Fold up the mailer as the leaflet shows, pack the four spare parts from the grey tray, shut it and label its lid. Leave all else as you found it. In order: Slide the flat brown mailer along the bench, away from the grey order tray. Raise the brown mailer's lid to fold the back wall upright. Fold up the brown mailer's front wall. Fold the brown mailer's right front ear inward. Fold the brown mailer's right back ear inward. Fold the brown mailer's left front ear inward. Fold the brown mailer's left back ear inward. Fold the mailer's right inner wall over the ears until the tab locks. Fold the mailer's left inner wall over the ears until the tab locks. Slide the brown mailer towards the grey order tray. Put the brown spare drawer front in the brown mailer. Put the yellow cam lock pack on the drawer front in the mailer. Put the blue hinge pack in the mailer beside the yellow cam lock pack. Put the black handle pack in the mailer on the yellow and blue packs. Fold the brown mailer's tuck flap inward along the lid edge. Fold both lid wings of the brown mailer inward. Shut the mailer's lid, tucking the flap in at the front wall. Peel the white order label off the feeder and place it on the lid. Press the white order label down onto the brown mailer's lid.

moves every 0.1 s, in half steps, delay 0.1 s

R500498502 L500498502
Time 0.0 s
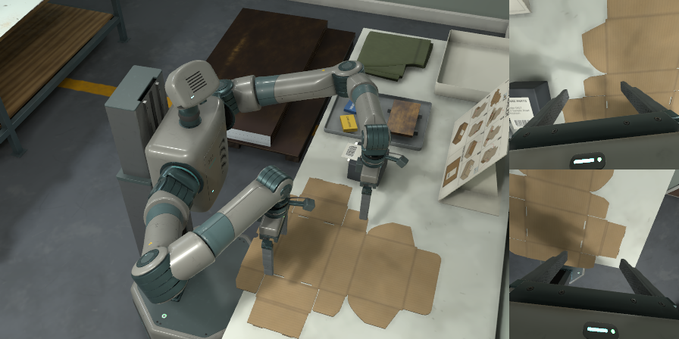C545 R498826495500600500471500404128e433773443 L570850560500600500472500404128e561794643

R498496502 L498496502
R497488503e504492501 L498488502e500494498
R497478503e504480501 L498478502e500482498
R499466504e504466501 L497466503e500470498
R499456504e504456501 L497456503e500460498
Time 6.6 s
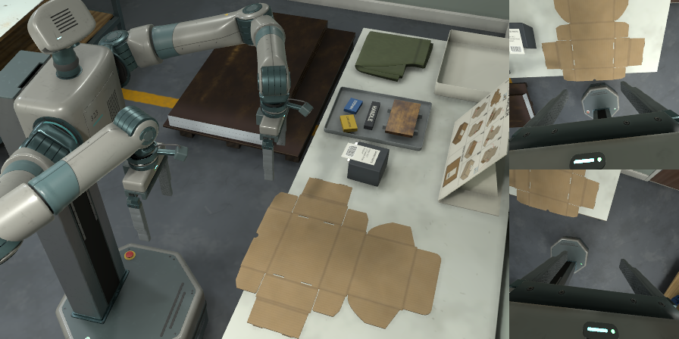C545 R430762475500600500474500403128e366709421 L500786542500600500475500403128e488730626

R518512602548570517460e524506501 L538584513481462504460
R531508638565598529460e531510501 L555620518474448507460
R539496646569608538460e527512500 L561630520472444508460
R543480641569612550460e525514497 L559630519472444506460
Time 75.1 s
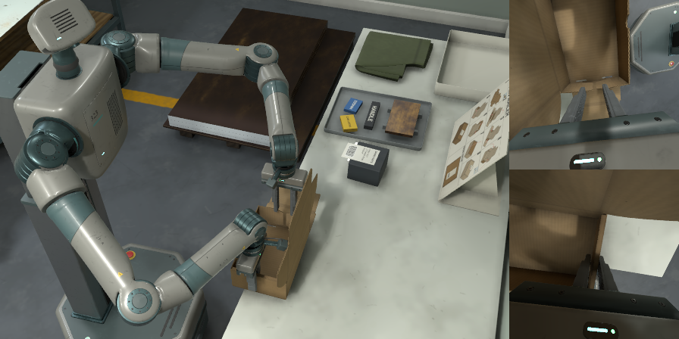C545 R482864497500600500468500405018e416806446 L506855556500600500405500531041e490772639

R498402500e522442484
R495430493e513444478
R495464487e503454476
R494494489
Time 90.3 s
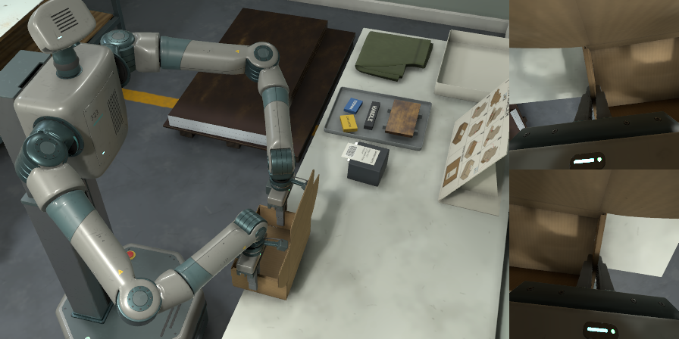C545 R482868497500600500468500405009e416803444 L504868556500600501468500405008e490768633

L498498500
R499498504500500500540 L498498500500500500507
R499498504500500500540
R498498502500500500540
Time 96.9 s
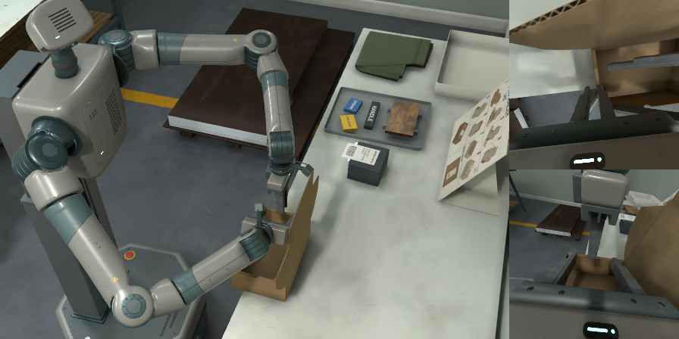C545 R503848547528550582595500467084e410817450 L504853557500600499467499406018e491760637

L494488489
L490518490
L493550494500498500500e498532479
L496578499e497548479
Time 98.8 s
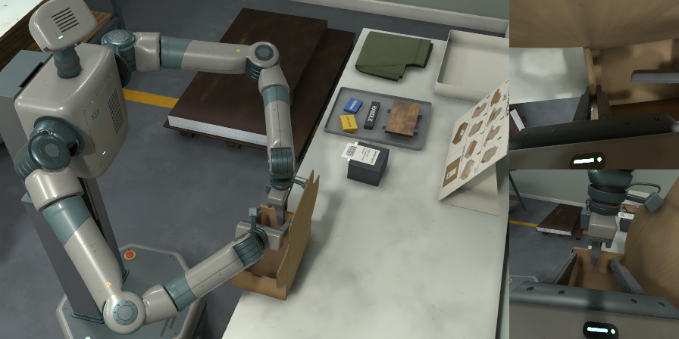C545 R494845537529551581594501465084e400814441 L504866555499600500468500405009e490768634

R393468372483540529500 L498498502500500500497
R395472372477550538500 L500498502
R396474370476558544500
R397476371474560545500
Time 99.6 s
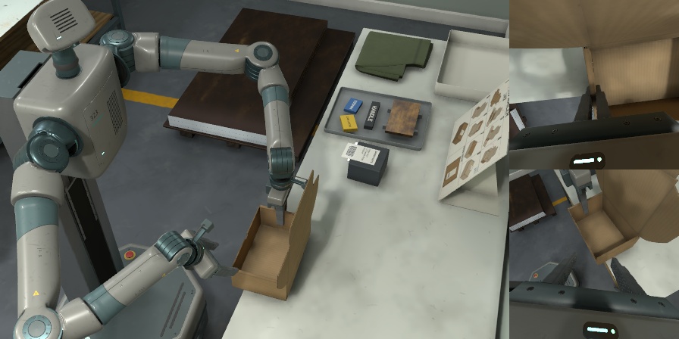C545 R459836493536584541549520415084e367785415 L504866555499600501468500405009e490768634

R396476366471562547500e452426477 L498466500
R401476374474560545500
R430482411481542533500
R461490453 L500496502
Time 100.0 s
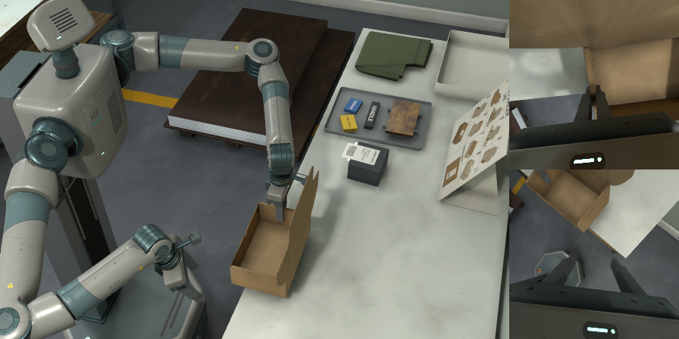C545 R443833473524595518514515402084e358773411 L503862555499600501468500405009e491765634

hold
R497498497497502503500
hold
hold
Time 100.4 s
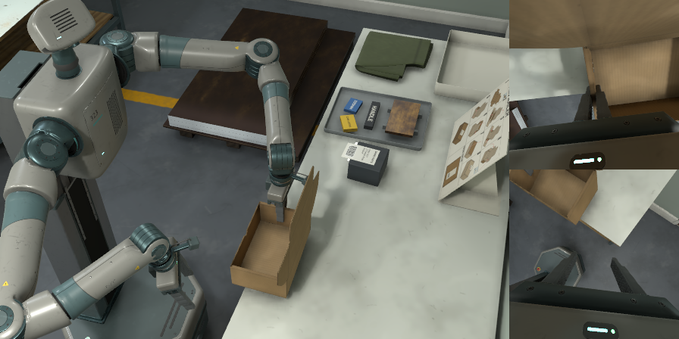C545 R442833470521596516511514402084e358773411 L504862555499600501468500405009e491765634

hold
hold
hold
R499496504
hold
hold
R499498504
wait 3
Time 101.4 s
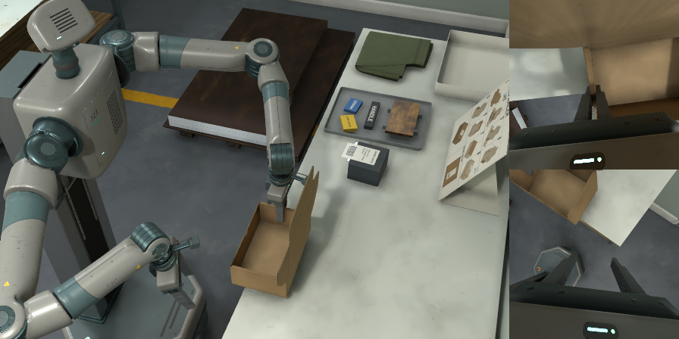C545 R442832471521596516511513401084e358773411 L504862555499600501468501405009e491765634

B501502499
B504509495
B508519490
B512529485
B516538480
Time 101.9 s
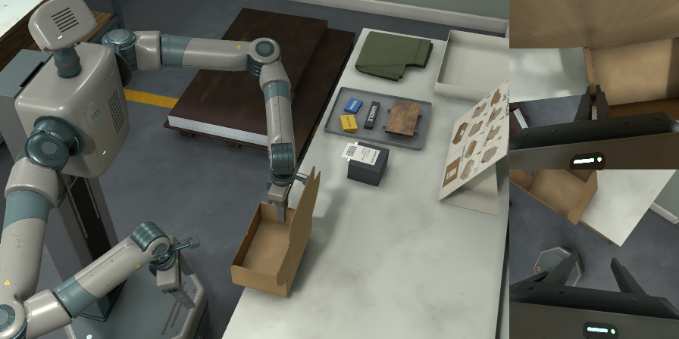C545 R443833473522596515509514401084e359773418 L506861556500600501466501406009e497765636

B520545476
B523551472
B525556470
B526559468
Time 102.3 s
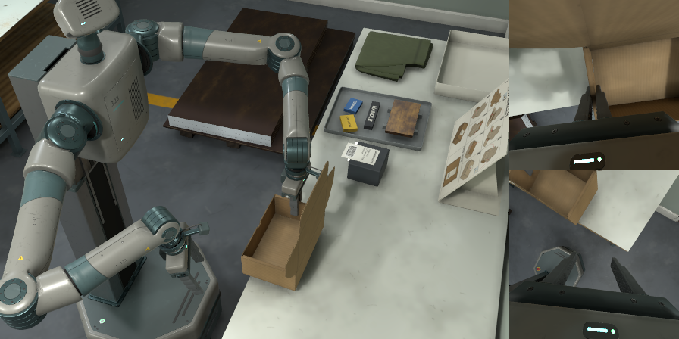C545 R449832484523596513501513401084e361773436 L519862562499600501459500409009e516765643

B527561467
B527561467
B527559468
B525556470
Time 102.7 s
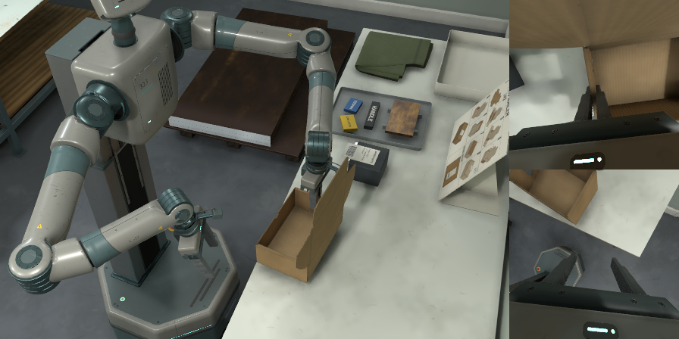C545 R458832497524597511491513401084e365773458 L535862568500600501450500414009e540765648

B523551472
B520545475
B516538479
B512530484
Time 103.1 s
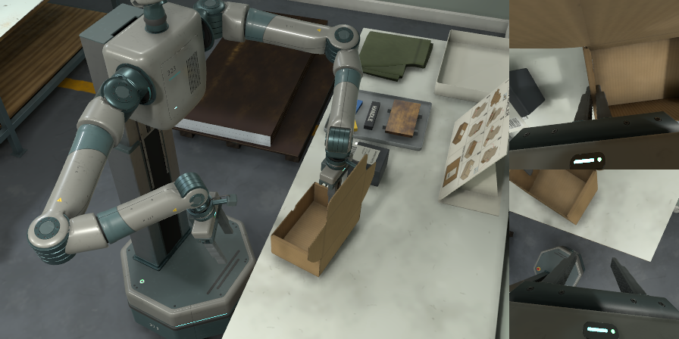C545 R466832507524597509483513402084e369773474 L548862571499600501443500418009e559765650

B509520489
B505510495
hold
hold
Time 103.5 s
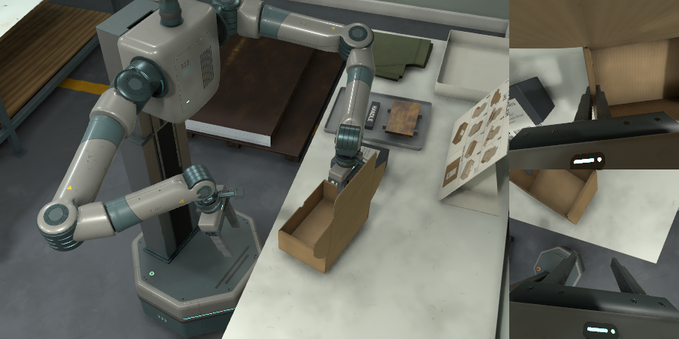C545 R469832511525597508480513403084e371773479 L553862572499600501441500420009e564765651

hold
hold
hold
hold
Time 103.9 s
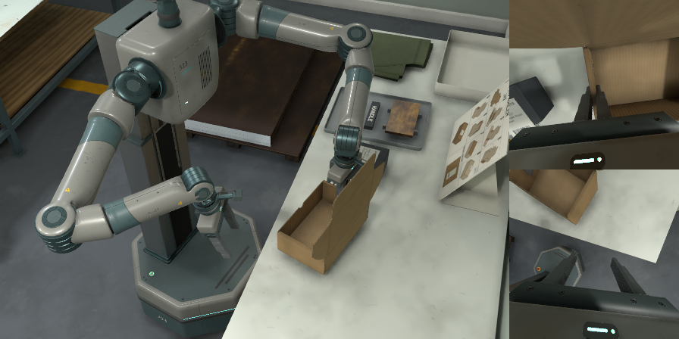C545 R468832510525596508480514403084e371773479 L553862572500600501441501420009e564765651

hold
hold
L496496509498498500500
R498498502502506500500 L485498548498486500500
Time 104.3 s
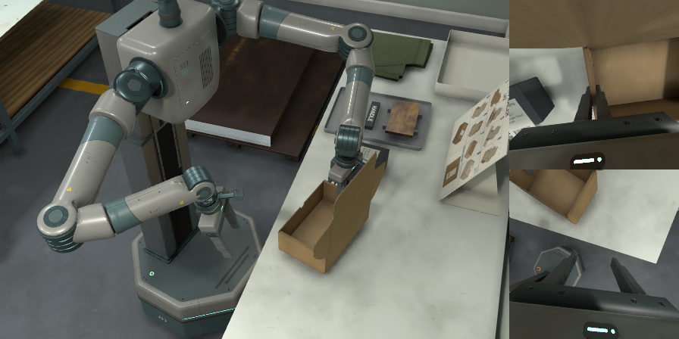C545 R468832510525596508480514403084e371773479 L553862572500600501441501420009e564765651

R498498502504518501500 L471498592498470500500
R498496502509544504500 L460498624498460500500
R497496503517570506500 L455498638498458502500e518496613
R496498501523588509500 L455506638500468502500
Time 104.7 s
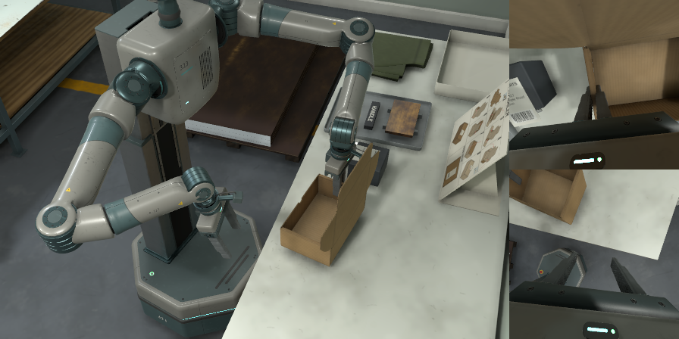C545 R468832510525596508466517407084e371773479 L549862586501600500455500411009e568764667

R496500499525596510500 L457516628
R496500499525598510500 L468526589500492502500
R496498499523594509500 L483530549
R496498499515568505500 L492522519
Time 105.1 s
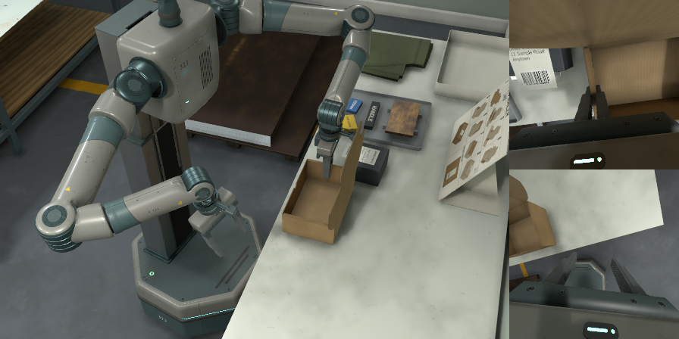C545 R468832510525597508422525442084e370773479 L543865605500600499465499406009e569766680

R498498502 L498512508502500500500
hold
R499498504502504500500
hold
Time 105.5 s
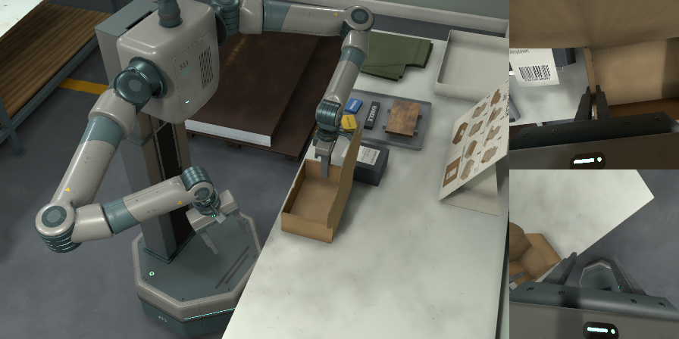C545 R467832509525597508411526462084e370774479 L542867606500600500465500406009e569767681

R500498502500500500500
L500498502
L500498502500500500500
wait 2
L500498502500500500521
hold
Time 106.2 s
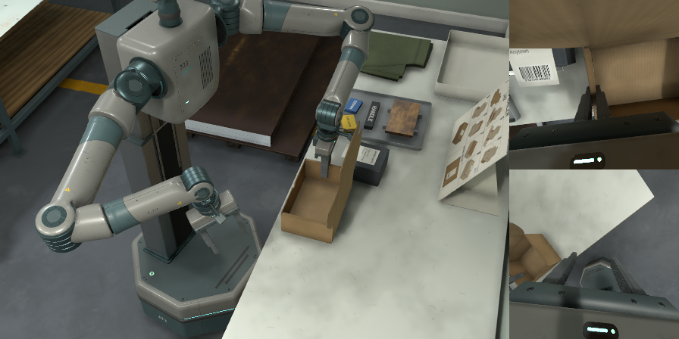C545 R467833509525597508411526463084e370774479 L542867606500600500465500406009e569767681

hold
hold
L499478504
L499426504
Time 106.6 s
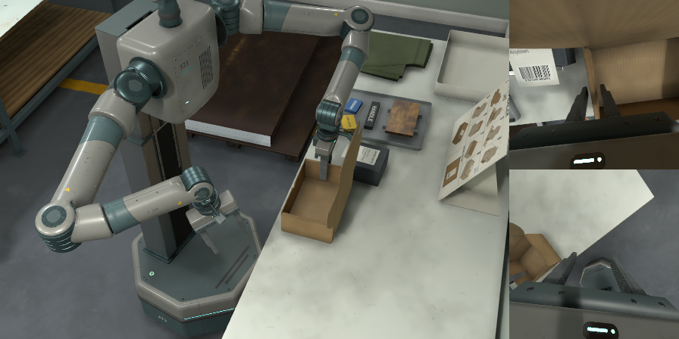C545 R467833509525597508411526463084e370774479 L542866606500600500465500406030e569767681

L506382518500502500500
L517368553500506500500e501416568
L530390595500518500500e492424611
L544432633500538500500
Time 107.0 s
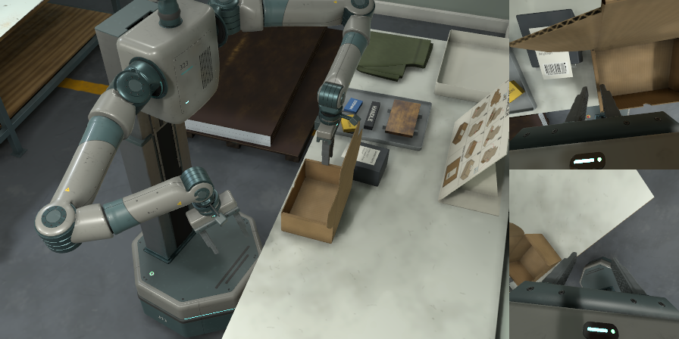C545 R467833509525597508411526463084e370773479 L545847613500600500462500408030e569755691

L554468653500558500500
L567490660502568500500
L583496654502572500500
Re504504499 L602498639502574500500e446494632
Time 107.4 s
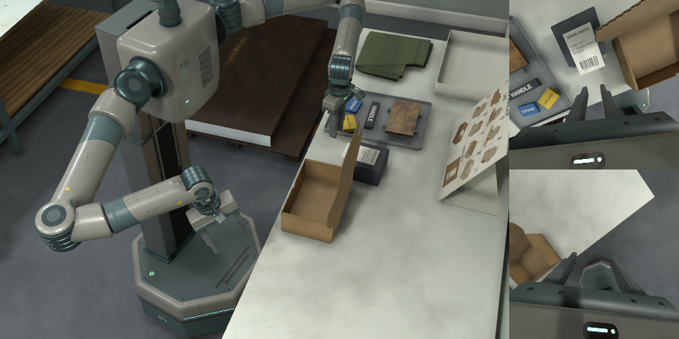C545 R468832510525597508411526463084e370773479 L556843638500600500432500427030e563752720

L623498621500576500500e450494604
L639500604500576500500e464496568
L648500592500576498500e476500544
L652504589500574498500e487500524
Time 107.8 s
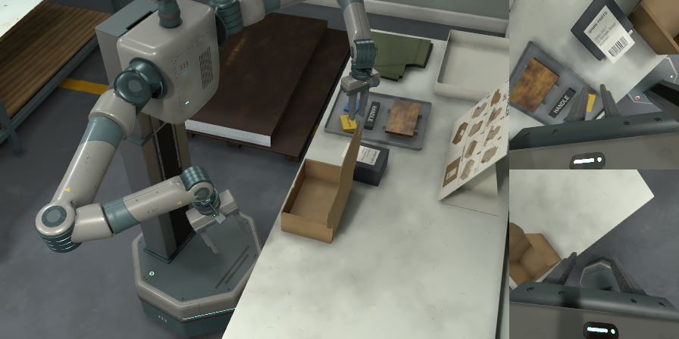C545 R467832510525597508411526463084e370774479 L579843656499600499408499462030e555751735

L653512587500574498500
L651526585500574498500
L650540582501576496500
L646554579501576496500
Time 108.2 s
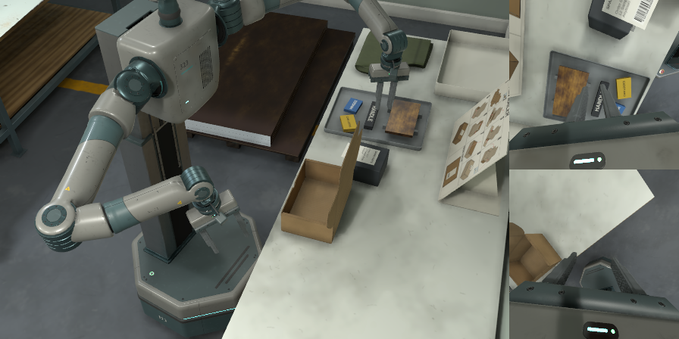C545 R468832510525597508411526462084e370774479 L604847670498600499400498504030e555753735

L628556569501566496500e525530452
L582538545501544496500e524520458
L538518521
hold
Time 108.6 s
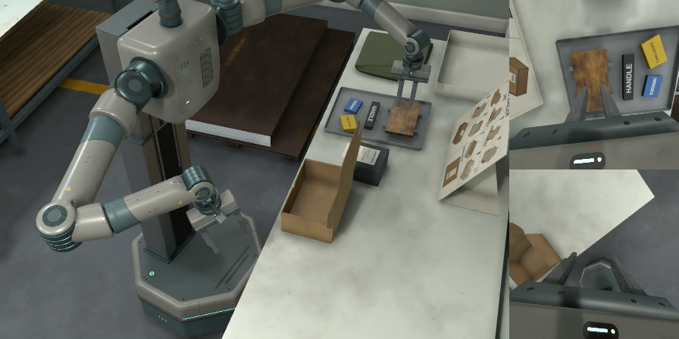C545 R468833510524597508411526462084e370774479 L621854679499600499405499532030e559757729

L500498500
hold
L498502500500500500540
L498520498500500500540
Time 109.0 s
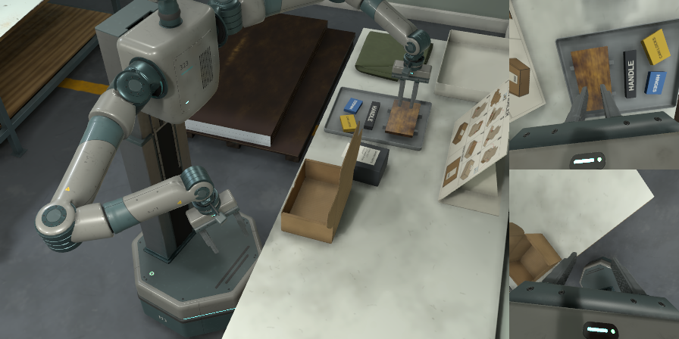C545 R467832510525597508411526462084e370774479 L621854679500600500406500533038e559757729

L498542498500500500540
L498560500500500500540
L496568499500500500540
L496560499500502500514
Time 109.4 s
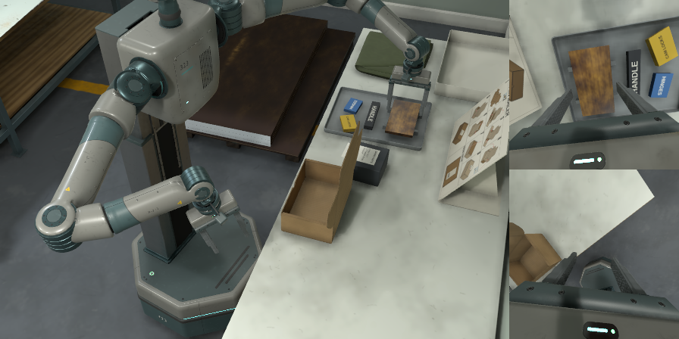C545 R468832510525597508411526463084e370774479 L621863679499600500406499533118e560761727

L496548499
L498528500500500498500
L498512500
hold
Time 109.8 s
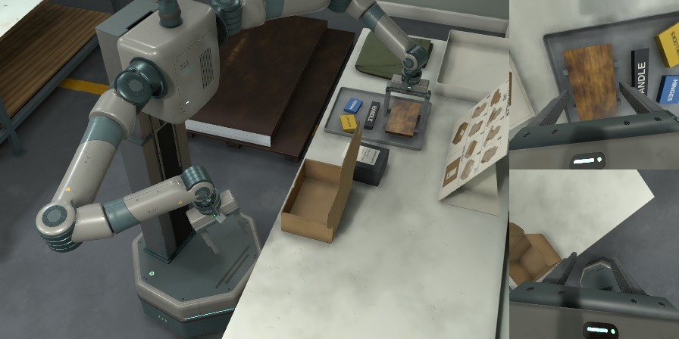C545 R468832510525597508411526462084e370774479 L621869679500600500406500534122e560764725

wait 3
L498498500
hold
hold
L498498500500500500474
hold
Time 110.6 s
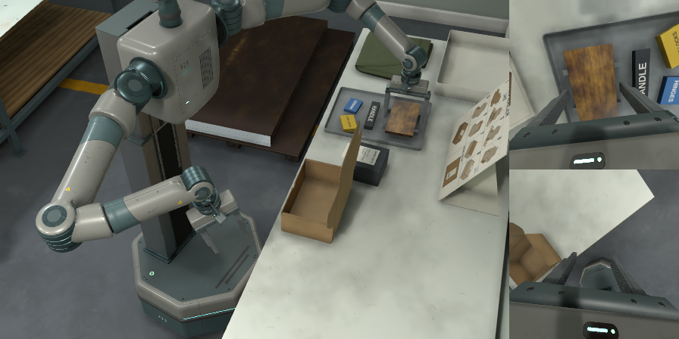C545 R468832510525597508411526463084e370774479 L621869679500600500406500533107e560764725

hold
hold
L495476497
L487428487500500500496e497466512
L470386471e493444523
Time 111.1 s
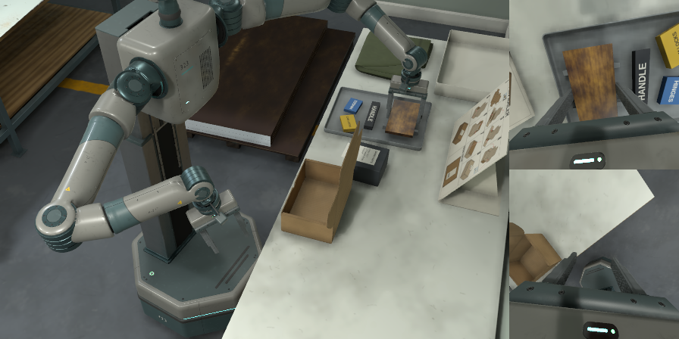C545 R468832510525597508411526462084e370774479 L621868678500600500406500533099e560762726

L436376445e487440530
L400396433e486452528
L364434439e479468538
L342464455e473484547
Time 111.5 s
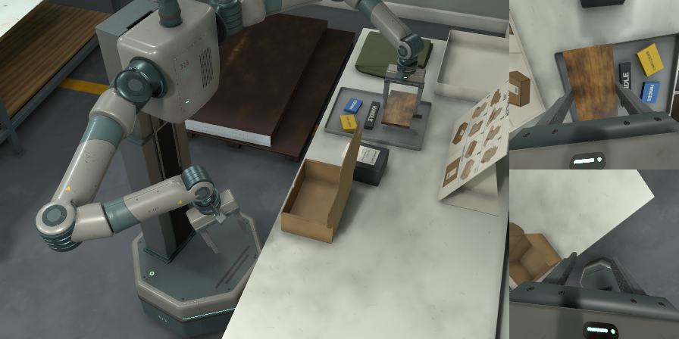C545 R467832510525597508411526462084e370773479 L610850670501600500406501533099e557753732

L328484472e471496549
L324494473e474502541
L329498460499502504500e491498514
L343500432
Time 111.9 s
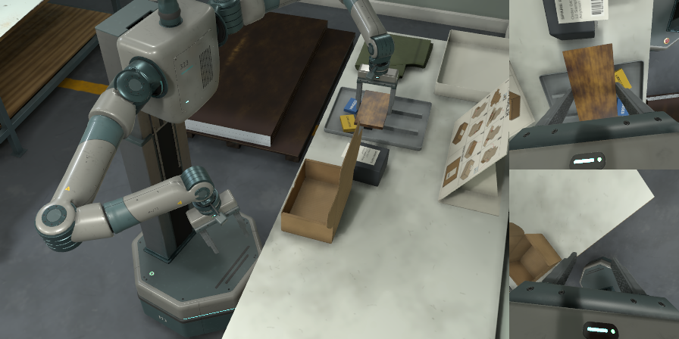C545 R468832510525597508411526462084e370773479 L582847664501600500406501533099e552753740

L372500394
L399502363
L420502345e572500352
Re500504500 L430502337e564500332
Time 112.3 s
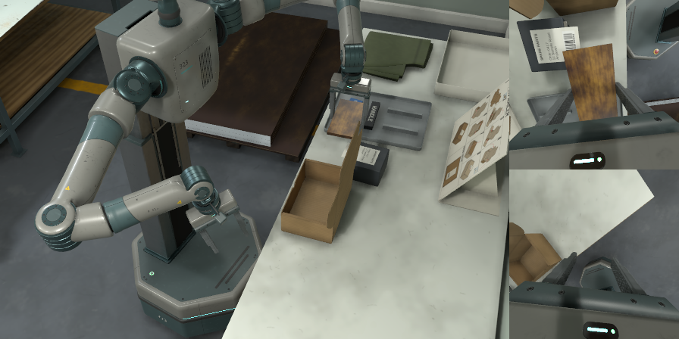C545 R468832510525597508411526463084e370773479 L562847647500600500406500534099e561753724

L434500336e555502324
L434500336498502500500e543506323
L436498334e530510320
L436498334e516510315
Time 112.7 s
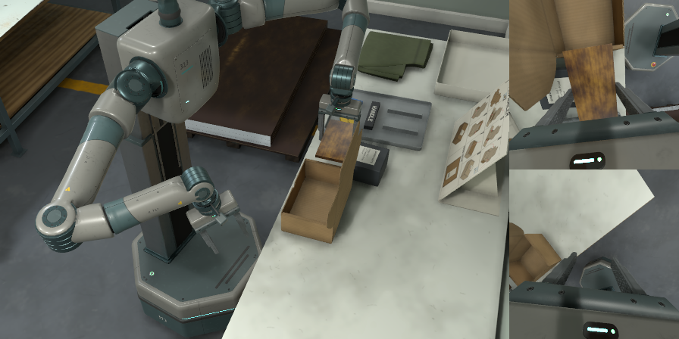C545 R468833509524597508411526462084e370774479 L551847619500600501406500534099e569753694

L438498335e503510318
L438498337e490510322
L437500339e477514325
L444498356e473514353
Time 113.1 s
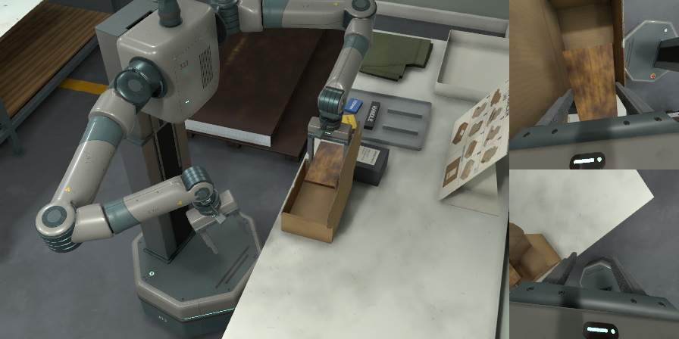C545 R467833509524597508411526463084e370774479 L540848591500600501406500535099e568755663

L461498407e478508403
L481498457
hold
hold
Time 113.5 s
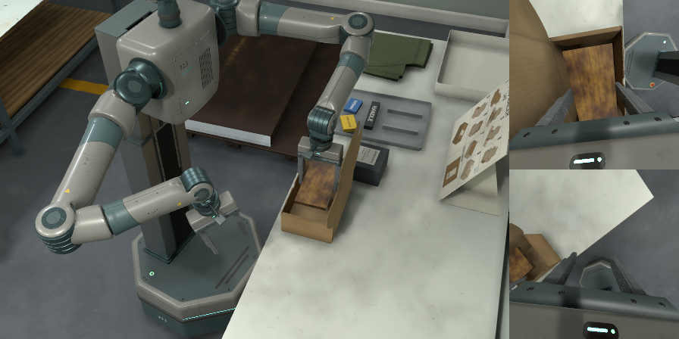C545 R467833509525597508411526463084e370774479 L534848576500600500406500535099e565756651

hold
hold
hold
L500542502
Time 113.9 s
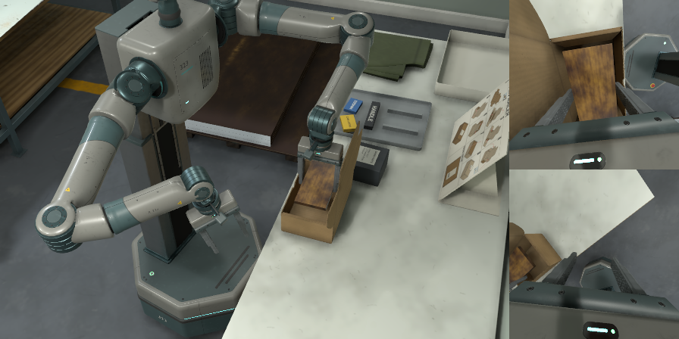C545 R467833509525597508411526463084e370774479 L534848576500600500406500535099e565756651

L502586502
L501622504
L502626502
L499600504e488562487
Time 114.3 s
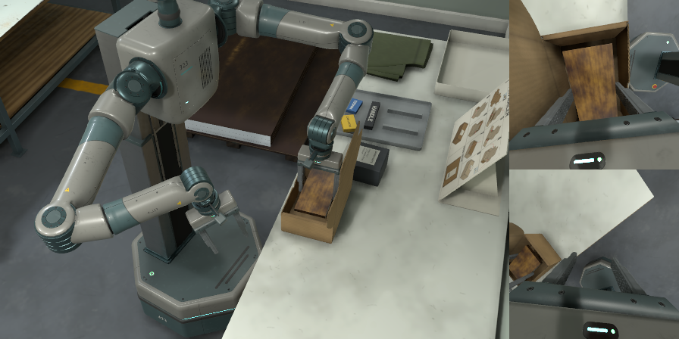C545 R467833509525597508411526463084e370774479 L534862576500600500406500535099e564767650

L497566503
L497532503
hold
hold
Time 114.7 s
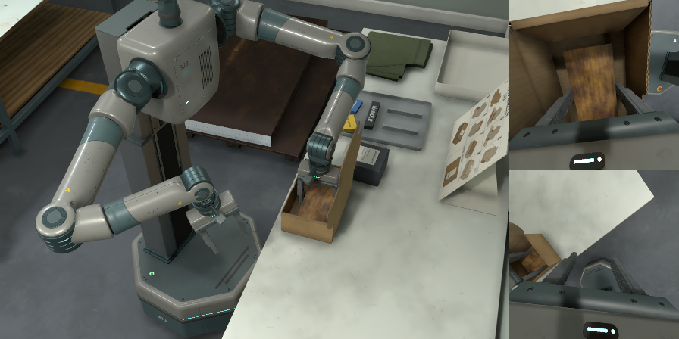C545 R467833509525597508411526463084e370774479 L534874576500600500406500535099e563772649

hold
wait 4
L501498504
hold
hold
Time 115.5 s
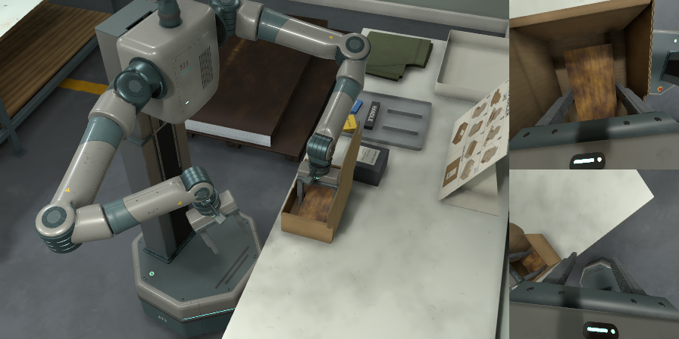C545 R467833509525597508411526463084e370774479 L534874576500600500406500535099e563772649

hold
hold
L498498502500500500510
hold
hold
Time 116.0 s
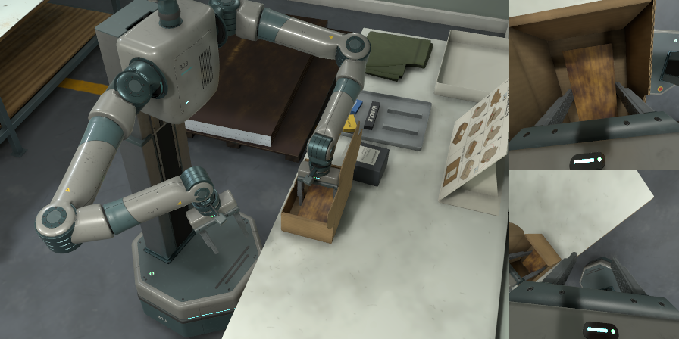C545 R467833509525597508411526463084e370774479 L534874576500600500406500535109e563772649

hold
L499466504
L499410504
L505362515
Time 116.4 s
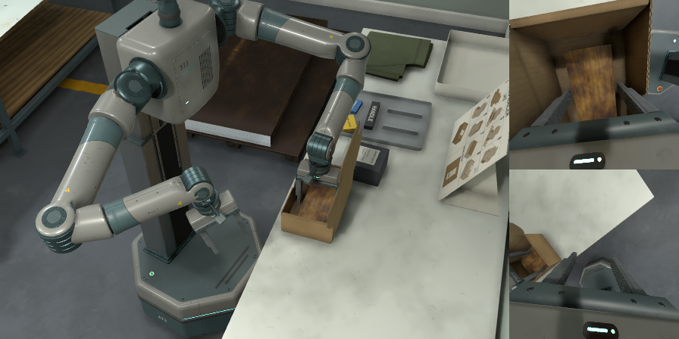C545 R467833509525597508411526463084e370774479 L534869576500600500406500535109e563769649

Re504500499 L511342535500498500500e522400548
L524366575500494500500e525410581
Re502496498 L538408615500488500500e524434622
L549452648500482500500e521464654
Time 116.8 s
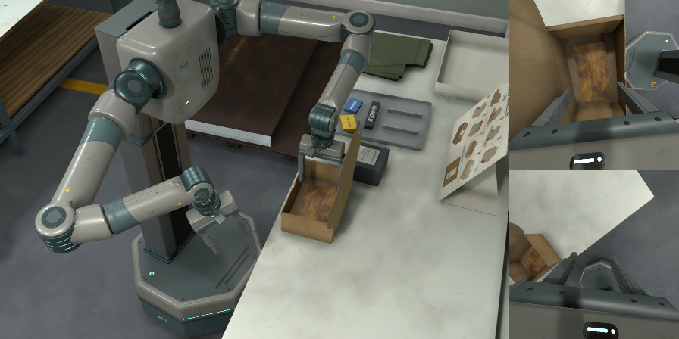C545 R467832509525597508411526463084e370773479 L538846586501600499405501532109e568754662

L554480665502480502500e513486673
L554492672502480502500e501490680
L556498672502480500500e488494684
L556498672502480500500e474498683
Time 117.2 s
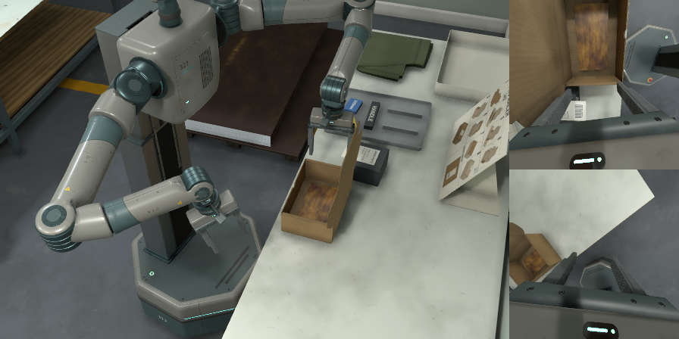C545 R468832509525597508411526463084e370773479 L548844613500600499402500521109e569752692

L554500672502478500500e461500678
L554502672502478500500e448502679
Re502508500 L555506670500480500500e434506670
L555520670500480500500e426512658
